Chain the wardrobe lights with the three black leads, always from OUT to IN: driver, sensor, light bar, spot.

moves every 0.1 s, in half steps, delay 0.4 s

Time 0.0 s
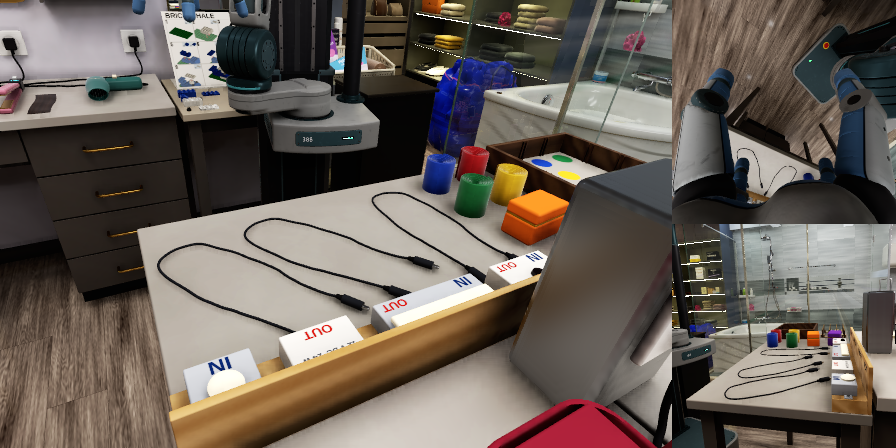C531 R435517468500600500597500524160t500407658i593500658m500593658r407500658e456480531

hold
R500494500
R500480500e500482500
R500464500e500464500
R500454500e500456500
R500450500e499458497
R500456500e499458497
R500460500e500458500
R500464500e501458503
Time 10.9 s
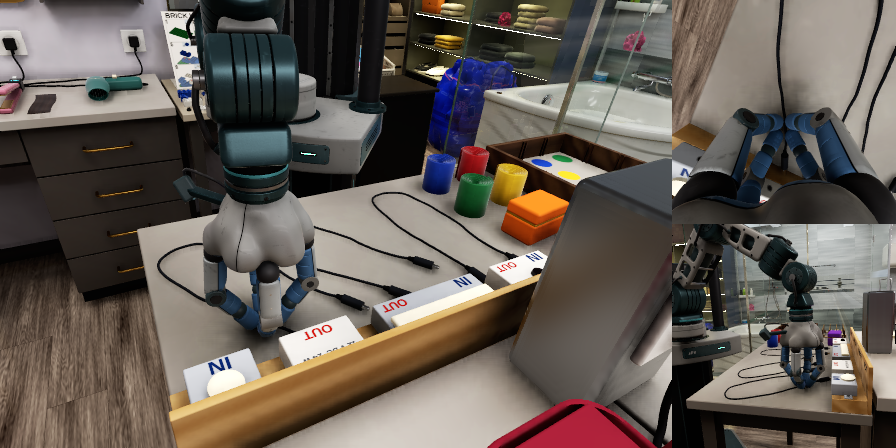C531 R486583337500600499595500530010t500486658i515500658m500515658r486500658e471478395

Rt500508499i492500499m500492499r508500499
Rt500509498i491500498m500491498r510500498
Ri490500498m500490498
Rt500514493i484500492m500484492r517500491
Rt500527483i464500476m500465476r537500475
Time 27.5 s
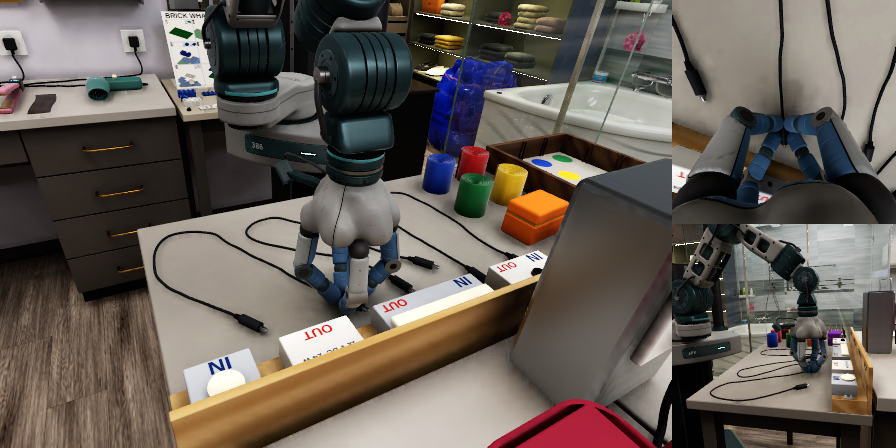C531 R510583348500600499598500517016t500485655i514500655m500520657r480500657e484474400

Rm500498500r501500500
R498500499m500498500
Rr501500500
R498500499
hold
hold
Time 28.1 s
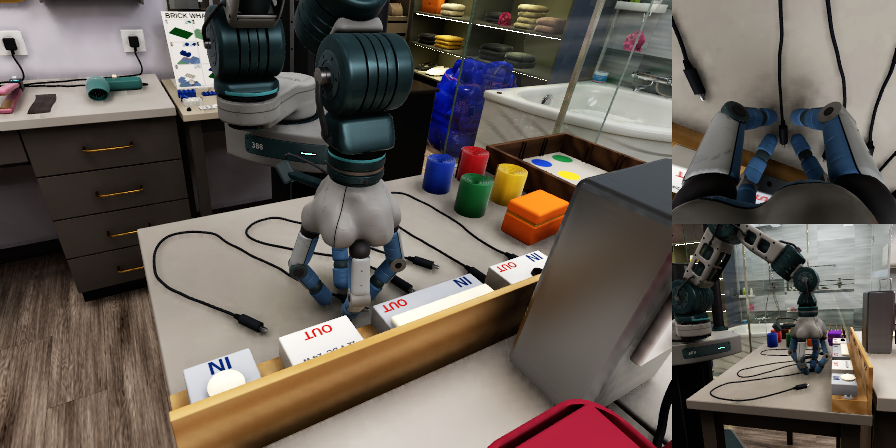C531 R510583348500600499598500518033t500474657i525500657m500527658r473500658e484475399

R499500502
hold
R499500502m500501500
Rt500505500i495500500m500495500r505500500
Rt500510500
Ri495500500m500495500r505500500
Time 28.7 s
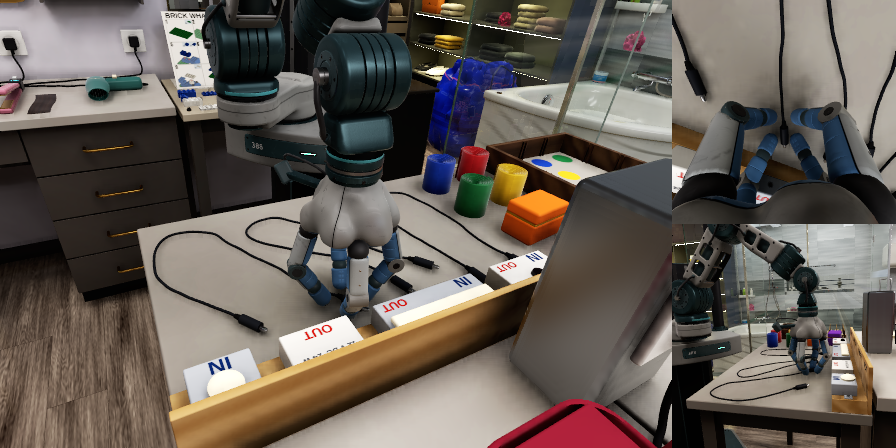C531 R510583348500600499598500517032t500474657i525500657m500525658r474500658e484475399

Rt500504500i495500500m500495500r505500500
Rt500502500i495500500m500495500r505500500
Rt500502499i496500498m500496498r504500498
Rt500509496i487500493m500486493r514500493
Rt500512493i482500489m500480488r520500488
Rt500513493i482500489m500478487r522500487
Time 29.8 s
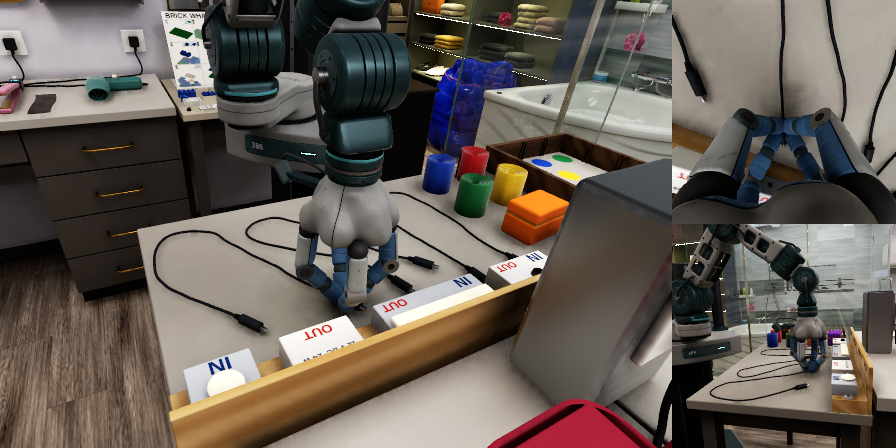C531 R510583348500600499598500517006t500490654i510500653m500516656r485500656e484474400

Rt500499501i501500501m500495498r504500499
hold
hold
hold
Rt500499500i502500500m500496498r503500498
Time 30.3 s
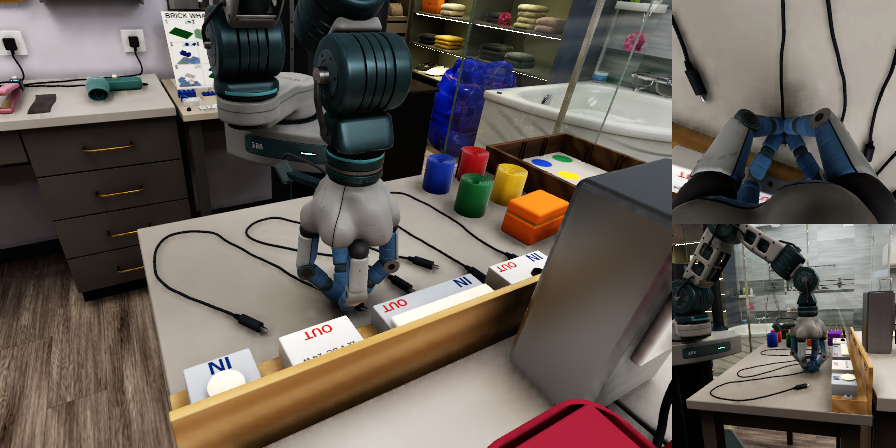C531 R510583348500600499598500517006t500490654i510500653m500515656r485500655e484474399

Rt500493501i507500502m500501499r498500499
Rt500487502i513500503m500508501r492500501
Rt500486502i513500503m500509501r490500501
Rm500510501r490500502
Ri505500501m500505501r495500501
hold
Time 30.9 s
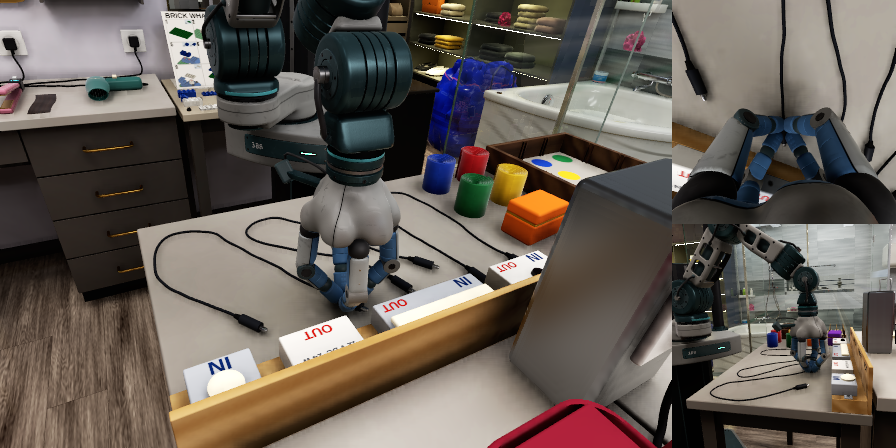C531 R510583348500600499598500517010t500488655i513500654m500517656r484500656e484474399

hold
Ri502500500
Ri501500500
hold
hold
hold
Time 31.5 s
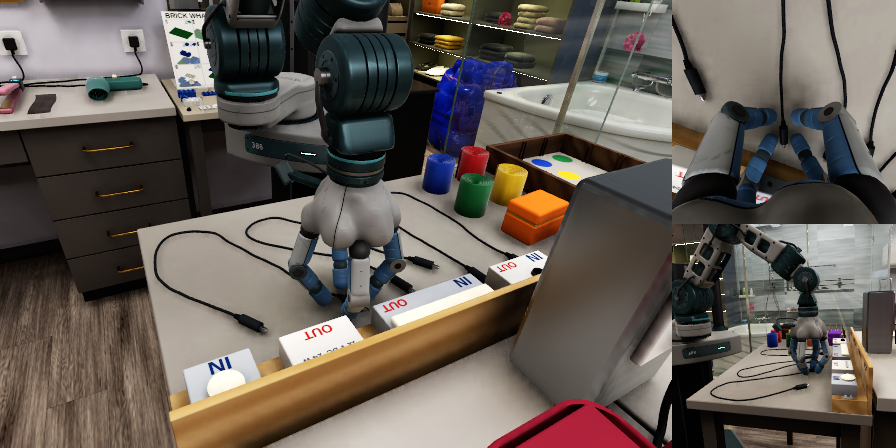C531 R510584348500600499598500518033t500474657i526500657m500526658r474500658e484475399

Rm500499500
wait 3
R497500501
hold
hold
Rt500506500i494500500m500495500r506500500
Rt500510500i489500500r511500500
Rt500505500i493500500m500495500r505500500
Rt500505500i495500500m500495500r506500500
Rt500503500i497500500m500495500
Rt500506497i491500495m500490495r511500495
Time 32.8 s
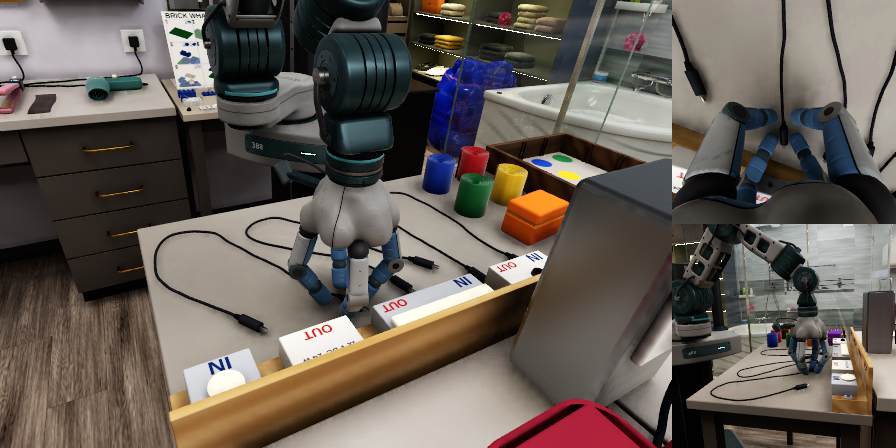C531 R510583348500600499598500518031t500475657i525500657m500525658r474500658e484475399

Rt500512493i480500489m500479488r521500488
Rt500500501i500500501m500497500r502500500
Rt500496502i504500502m500498499r503500499
R500502500t500497501i501500500m500494497r508500496
R503504499t500501499i498500499r508500496
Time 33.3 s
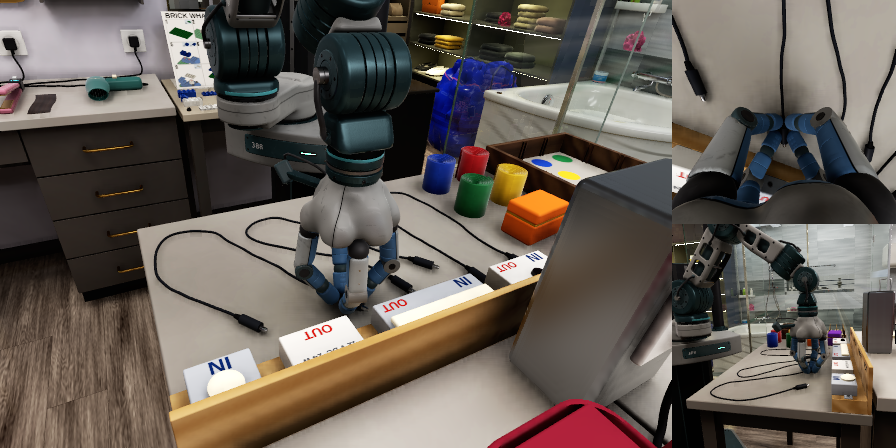C531 R510583348500600499598500518013t500486656i513500655m500518657r483500657e484474399

Ri497500498
R503502499
hold
hold
hold
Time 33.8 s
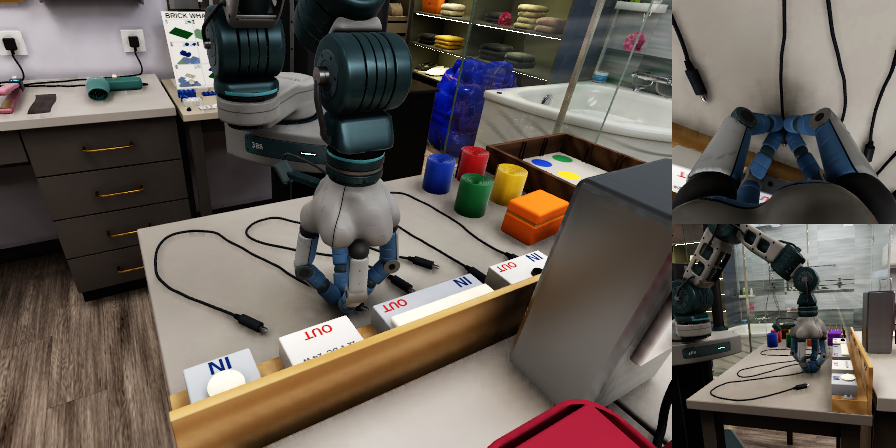C531 R510583348500600499598500517011t500486655i512500655m500516656r484500657e484474399

Ri499500500m500497499r504500499
Ri500500501m500499500r500500499
Rt500498500i502500500m500502500r498500500
Rt500495500i505500500m500504500r496500500
Rt500490501i511500501m500509500r491500500
Rt500490502i511500502m500510501r490500500
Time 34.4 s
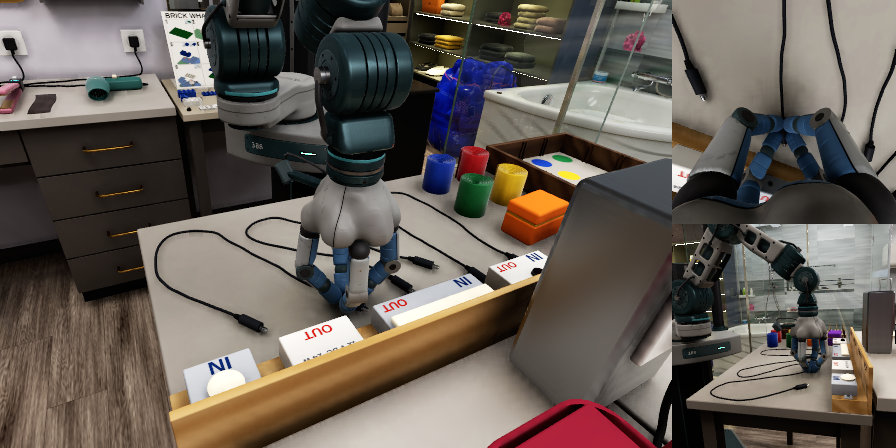C531 R510583348500600499598500517011t500487655i512500655m500517656r484500657e484475399

Ri509500502m500508501
Rm500502500r497500500
Rt500498500i503500501
Rm500499500r501500500
hold
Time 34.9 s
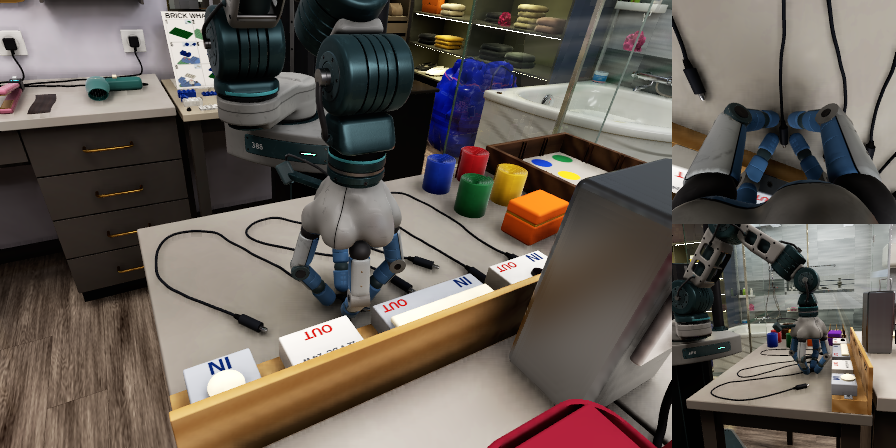C531 R510584348500600499598500518030t500477657i522500656m500526657r475500657e484475399

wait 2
Ri502500500
hold
Ri502500500
Ri500500501
hold
R497500501
R497502501
R497502501
Rt500505500i495500500m500495500r505500500
Rt500510500m500490500r511500500
Ri495500500m500490500
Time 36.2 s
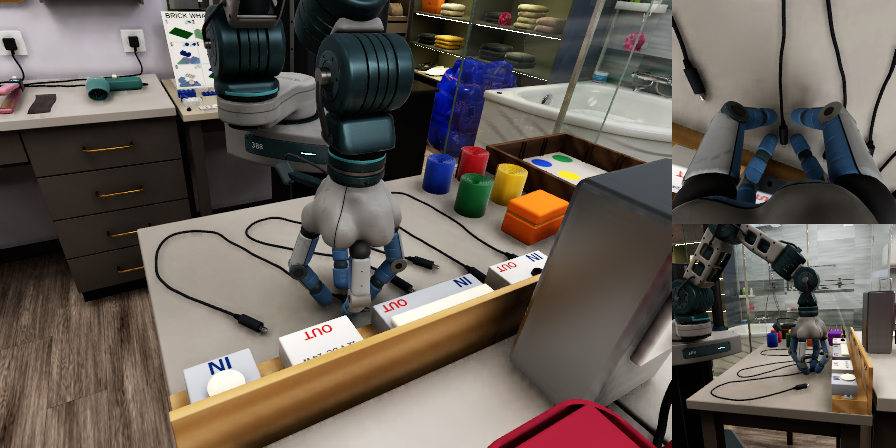C531 R510583348500600499598500518033t500474657i526500658m500526657r474500657e484475399

R500502500500500500500t500504500i495500500m500495500r505500500
Rt500502500i495500500m500501500r499500500
Rt500501499i497500498m500496498r504500498
Rt500507497i490500495m500487494r513500494
Rt500513493i482500489m500478488r522500488
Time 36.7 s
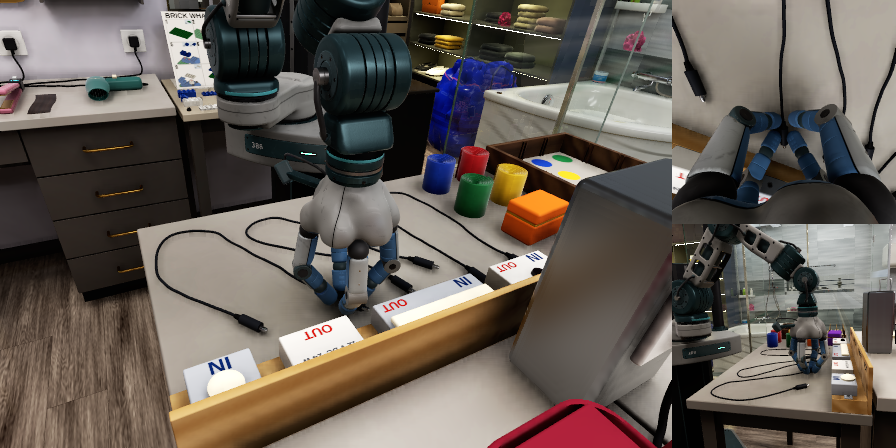C531 R510583348500600500598500517017t500483657i521500658m500519658r481500658e484475399

Rt500512493i482500489m500477487r523500487
Rt500507496i490500494m500481490r519500490
Rt500502499i495500497m500485492r515500492
R501500498t500503499i494500497m500484492r516500492
Rr515500492
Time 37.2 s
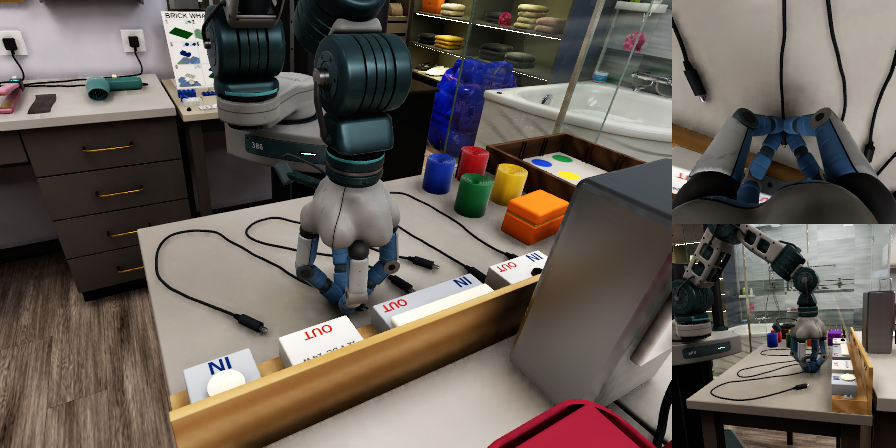C531 R510584348500600500598500517007t500490654i510500653m500517657r484500657e484475399

R503502499t500499501i500500501m500490496r509500496
R504502497t500498501i502500501m500493497r507500497
hold
hold
R500502500
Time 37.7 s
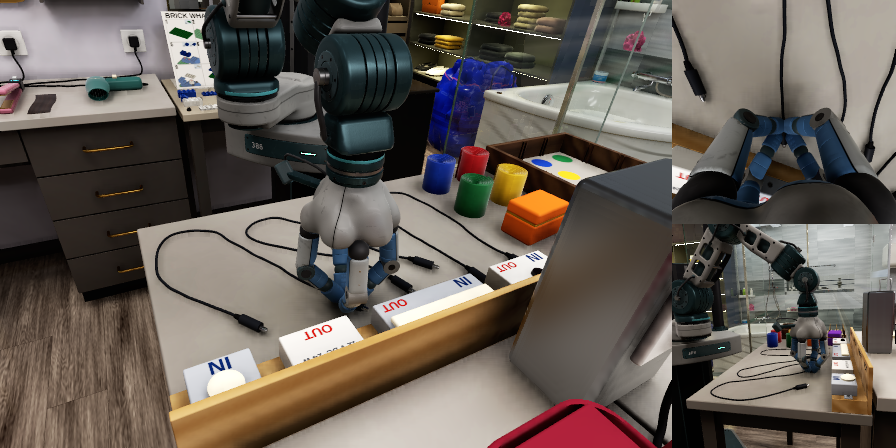C531 R510584348500600500598500517007t500490654i510500653m500517657r484500657e484475399

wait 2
Rm500494497r506500497
Rm500498499r502500499
Rt500499500i501500500m500501500r499500500
Rt500497500i503500500m500503500r497500500
Rt500495500i505500500m500505500r495500500
Rt500490502i509500502m500508500r492500500
Rt500490502i510500503m500508500r491500500
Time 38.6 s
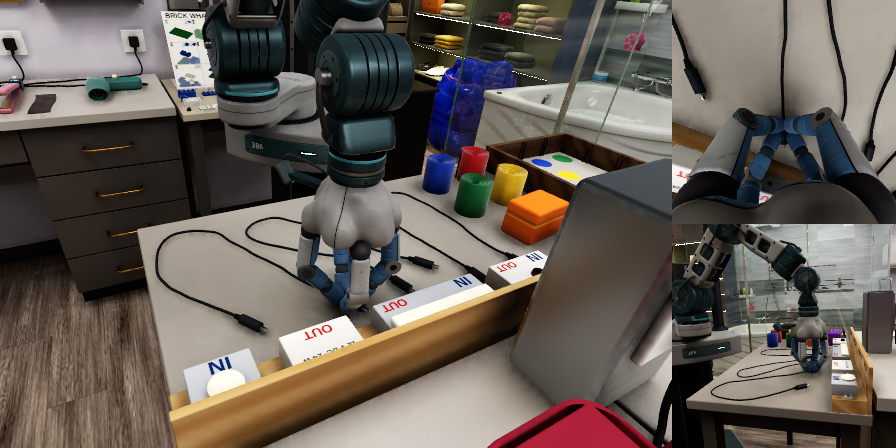C531 R510583347500600500598500517010t500489655i512500654m500518657r483500657e484475399

Rt500492502i508500503m500508500
Ri506500502m500506500r497500500
Rt500498501r500500501
Rt500498501m500501501
Ri502500501m500498501
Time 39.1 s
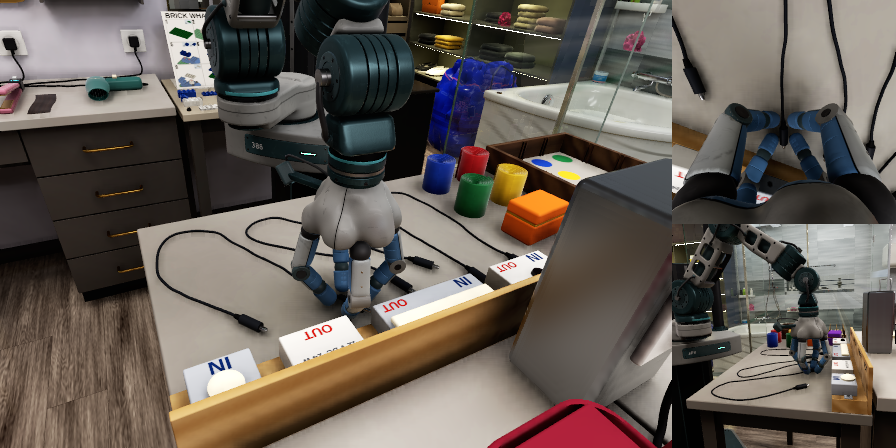C531 R510584347500600500598500517028t500478656i521500656m500525657r474500657e484475399

Rm500497500r501500500
Ri501500500m500497500
Rm500497500
hold
Rm500499500r501500500
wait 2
Rt500499500
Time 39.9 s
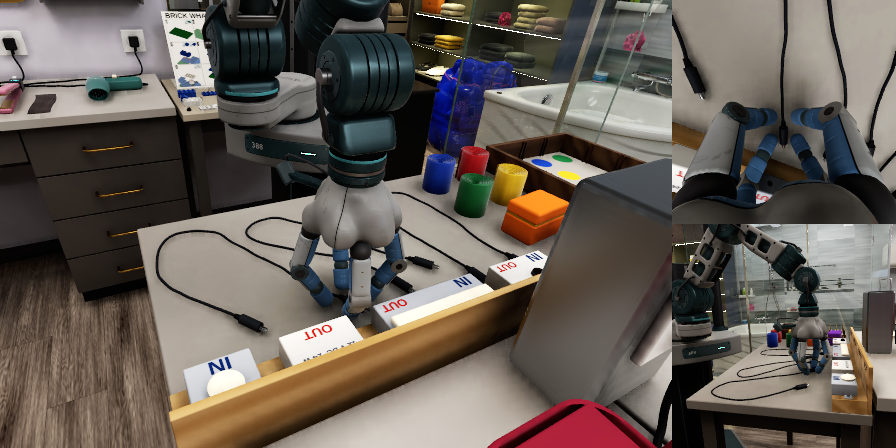C531 R510583347500600500598500518032t500474658i526500657m500526658r474500658e484475399

R497502501
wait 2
Rt500506500i494500500m500495500r505500500
Rt500510500i490500500
Rt500505500i493500500m500495500r506500500
Rt500505500i495500500m500495500r506500500
Rt500503500i497500500m500495500r505500500
Rt500505497i492500496m500492496r508500496
R500502500t500515491i476500486m500476486r524500485
Rt500521485i467500476m500466475r534500475
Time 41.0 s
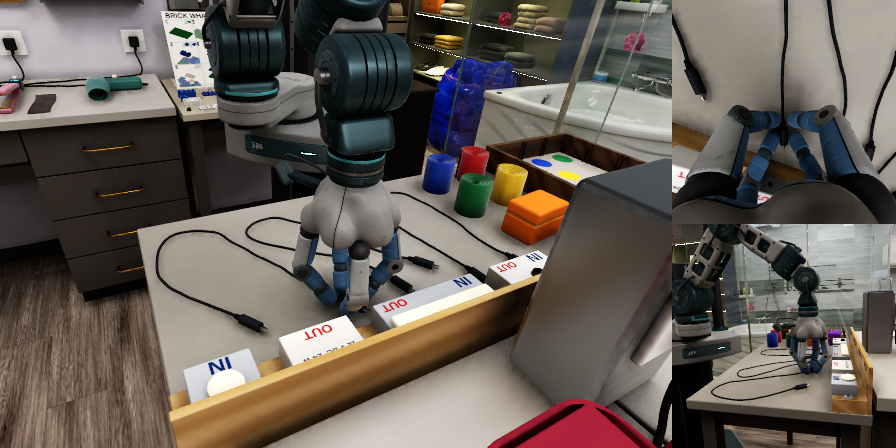C531 R510583348500600500598500517021t500481658i519500657m500522658r479500658e484475399

Rt500514492i477500485m500472482r528500482
Rt500511494i480500487m500475485r526500484
Ri480500486m500476485r527500483
Rt500510494i482500488m500478487r524500485
R501502498t500511493i480500486m500476485r526500483
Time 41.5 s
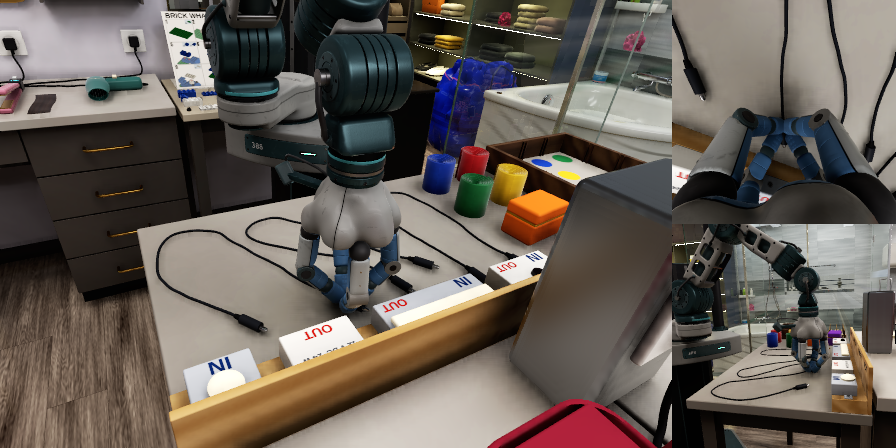C531 R510584348500600500598500517006t500490653i509500653m500515655r485500656e484475399

R504502497t500513492i478500484m500474483r528500481
hold
hold
Rt500512493i479500485m500475484r527500482
R501502498
hold
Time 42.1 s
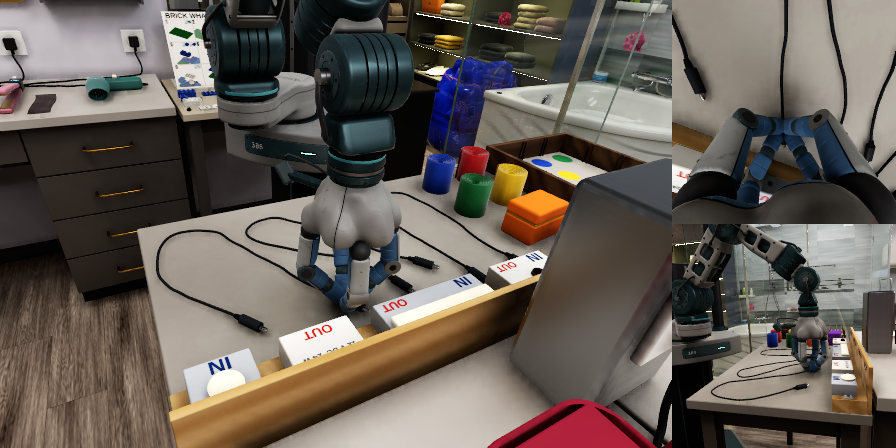C531 R510583347500600500598500517004t500490653i508500653m500514655r485500655e484475399

hold
Rt500511493i480500486m500476485r526500483
R500496500t500511494i481500487m500477486r525500484
R500484500t500510494m500478486r525500485
R500468500i482500488
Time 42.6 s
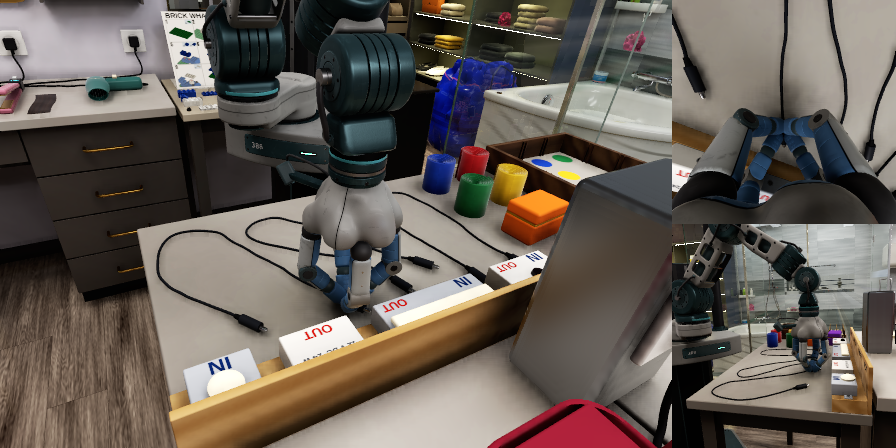C531 R510583347500600500598500517004t500491653i508500653m500514655r485500655e484475399

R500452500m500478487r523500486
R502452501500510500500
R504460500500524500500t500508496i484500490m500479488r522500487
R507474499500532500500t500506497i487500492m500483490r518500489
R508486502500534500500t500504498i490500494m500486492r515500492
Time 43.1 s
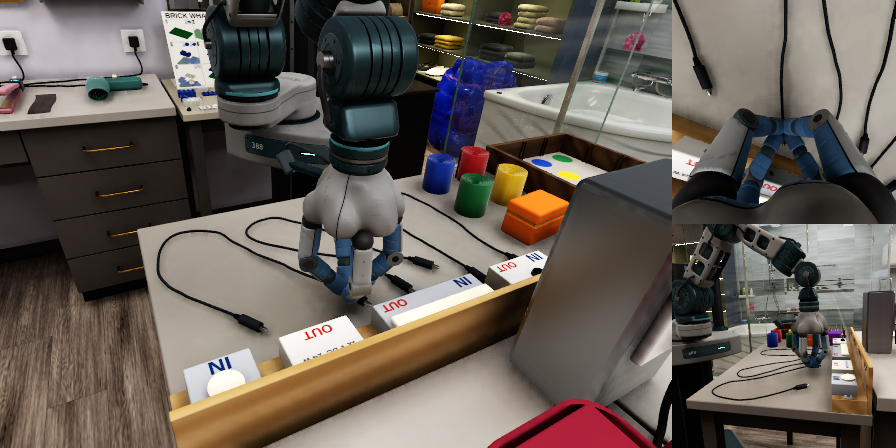C531 R511579347500600499598500517003t500491653i508500653m500514655r486500655e484474400

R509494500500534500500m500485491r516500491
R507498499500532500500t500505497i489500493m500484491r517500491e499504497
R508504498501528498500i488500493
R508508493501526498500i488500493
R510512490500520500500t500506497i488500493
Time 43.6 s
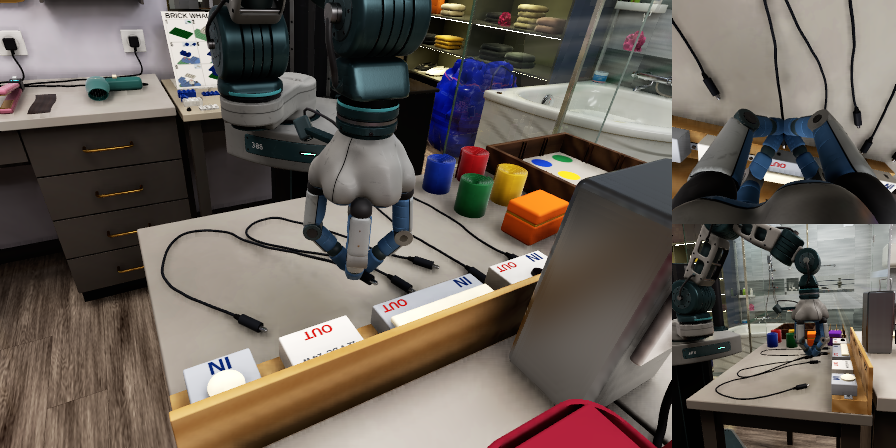C531 R512571348500600499600500493004t500491653i508500653m500514655r486500655e483470404

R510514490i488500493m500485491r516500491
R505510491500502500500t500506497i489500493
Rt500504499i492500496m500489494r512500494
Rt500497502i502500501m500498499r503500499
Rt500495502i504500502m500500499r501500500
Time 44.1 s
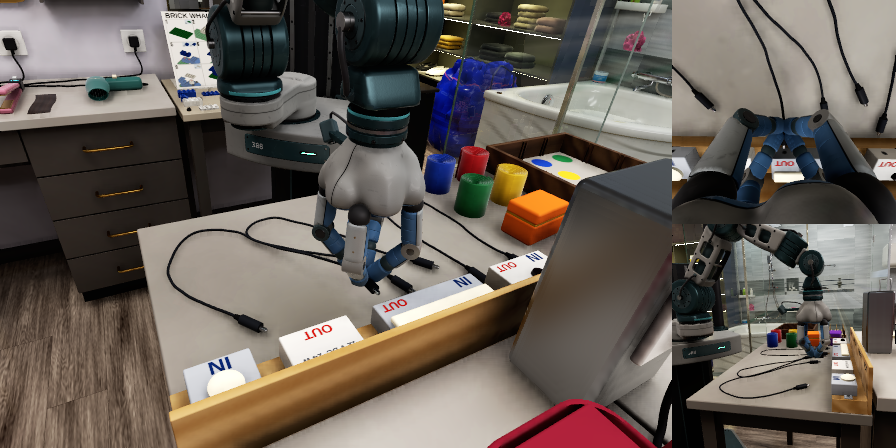C531 R515573346500600499596500471005t500490654i509500654m500514656r486500656e485472402

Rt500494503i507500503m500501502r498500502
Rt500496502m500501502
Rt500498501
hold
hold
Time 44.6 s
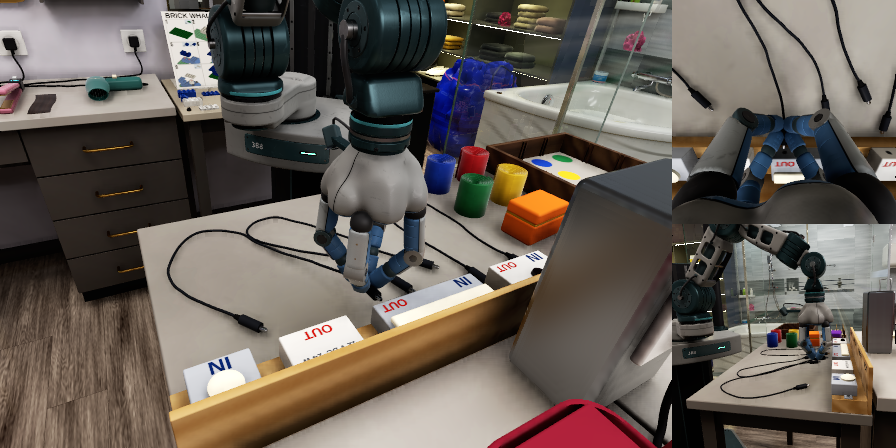C531 R515574345500600500595499470010t500486656i512500656m500515656r486500656e486473401

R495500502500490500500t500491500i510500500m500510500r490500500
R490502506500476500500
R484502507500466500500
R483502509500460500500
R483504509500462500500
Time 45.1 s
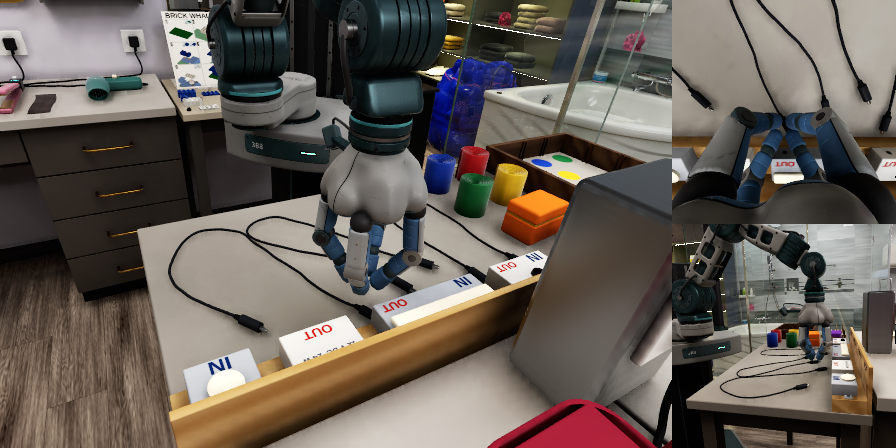C531 R515574345500600500596499471014t500483657i517500658m500516658r484500658e486473401

R486504508500468500500
R490502506502476501500
R494502503502484501500
hold
R499500502
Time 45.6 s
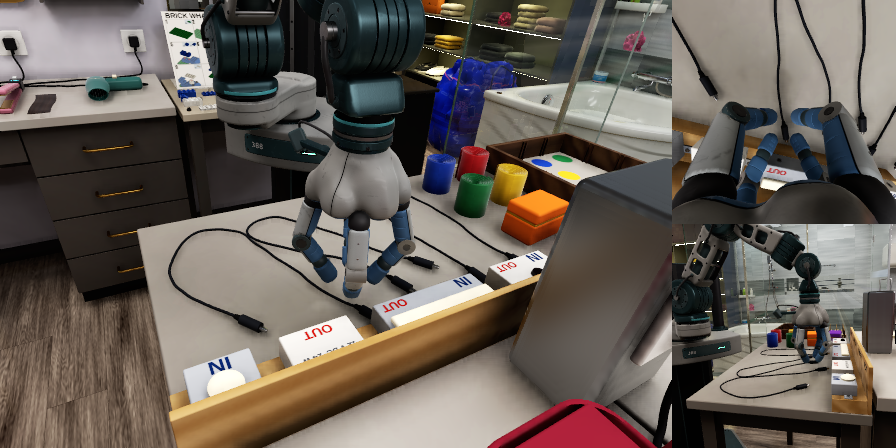C531 R511574347501600500600499503032t500474658i526500657m500526658r474500658e482472402

hold
hold
hold
R508508493500512500500t500501500i498500500m500499500r501500500
R518516489500522500500
R524522486500528500500i499500500
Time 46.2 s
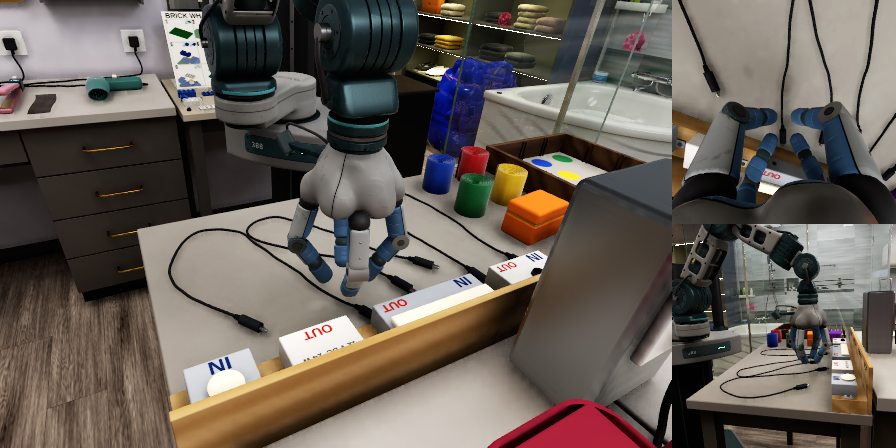C531 R510575348500600500599500513032t500474658i526500658m500526658r474500658e481472403

R522524485498530499500
R515526490498522499500
R507524495500512500500
R504516497
R501512498
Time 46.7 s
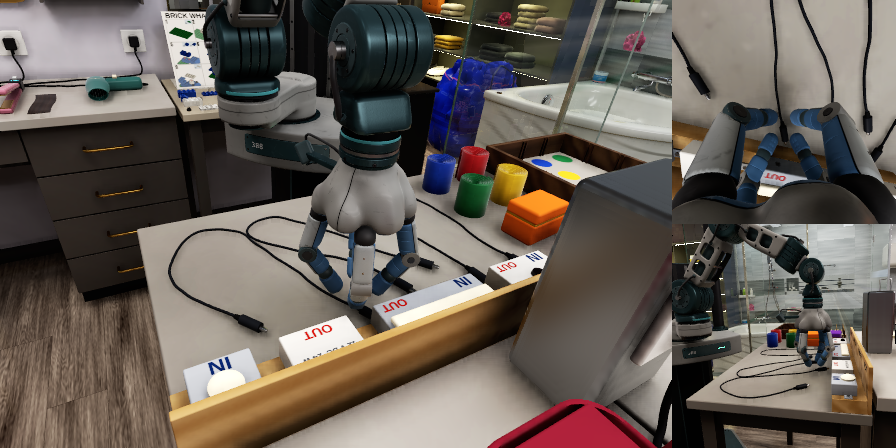C531 R514578345500600500600500496031t500475658i525500657m500525658r475500658e485474400

R500506500
hold
hold
Rt500505500i495500500m500495500r506500500
hold
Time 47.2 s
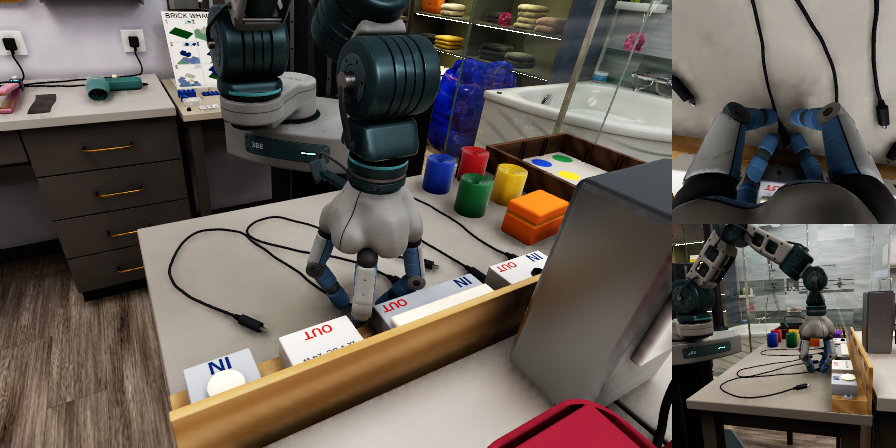C531 R515583344500600500599500488031t500475658i525500657m500525658r475500658e487477397

Rt500505500i495500500m500494500r506500500
Rt500505500i495500500m500494500r506500500
Rt500505500i495500500m500494500r504500500
Rt500506500i495500500m500500499r501500499
Rt500506500i495500500
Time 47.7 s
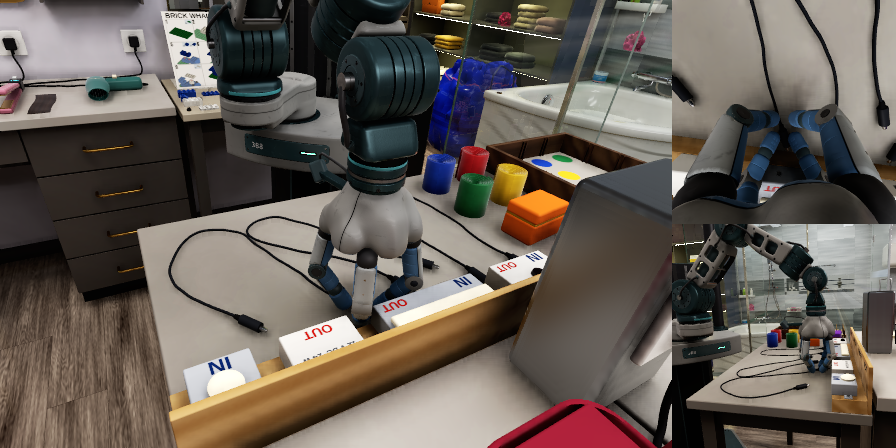C531 R515583344500600500599500488023t500479658i521500658m500521658r479500658e487477397

Rt500506500i495500500
Rt500506499i495500500
Rt500507500i495500500
Rt500507499i494500500
Rt500503498i497500498m500498499r502500499
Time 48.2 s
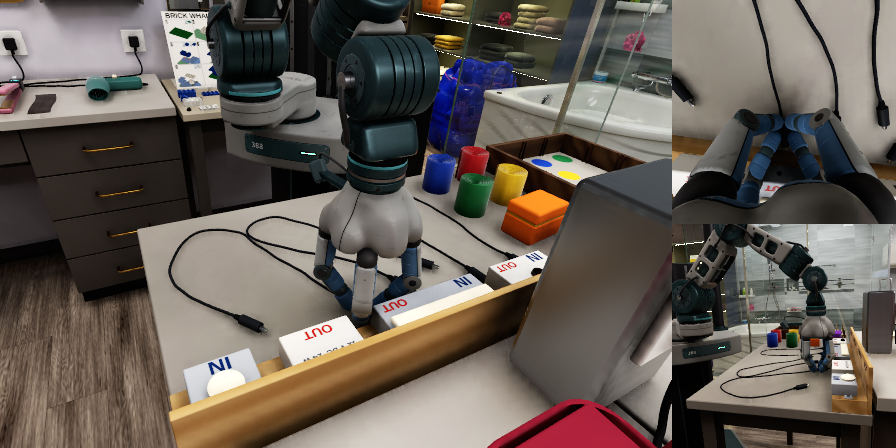C531 R515583344500600500599500488015t500487658i514500658m500520658r481500658e487477397

R500502500t500506496i492500496m500492497r508500497
Rt500507496i490500494m500490496r511500496
Rt500506497i491500496m500492497r508500497
hold
hold
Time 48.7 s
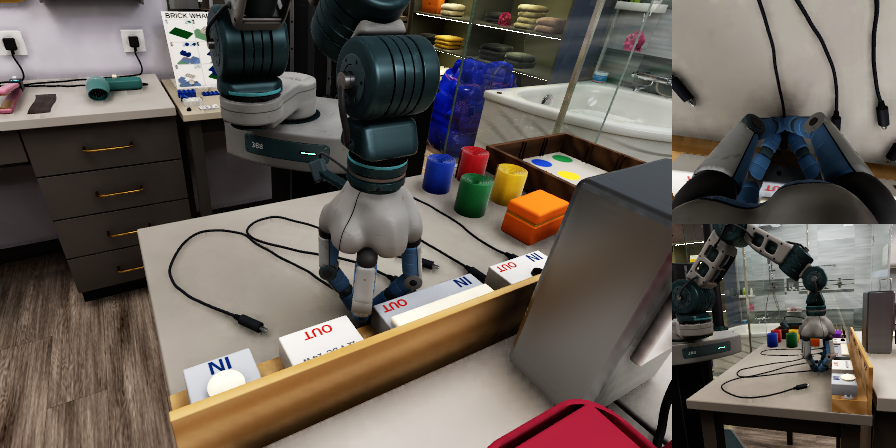C531 R515583344500600500599500488009t500491658i510500658m500520657r482500657e487477397

R499494502m500492497r507500497
R498484503500502500500t500506497i491500495r508500497
R496474507500508500500
R496468511500514500500t500506497i489500494m500495498r507500497
R496466511502518501500t500507497
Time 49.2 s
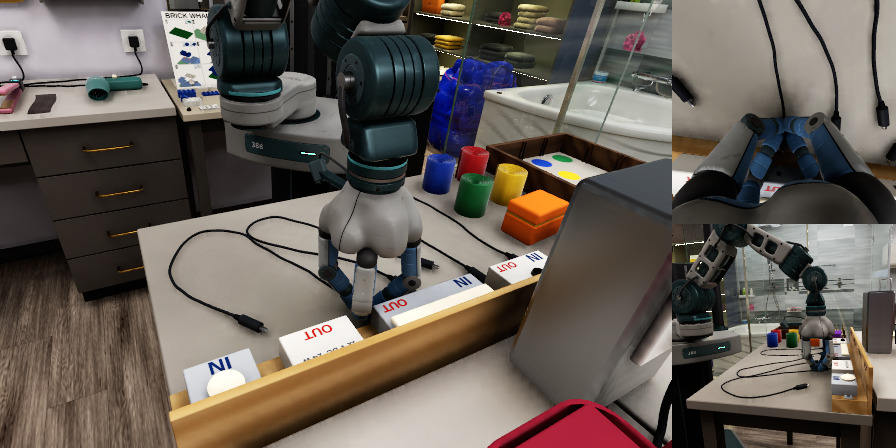C531 R515583344500600500599500488006t500493657i510500658m500518657r484500657e487477397

R496470511502520501500t500502500i495500499m500501503r503500501
R499482502502516501500m500501503
R503492495502510501500m500500502r504500500
R504498493500506500500m500496501r507500500
Rm500495500r507500499
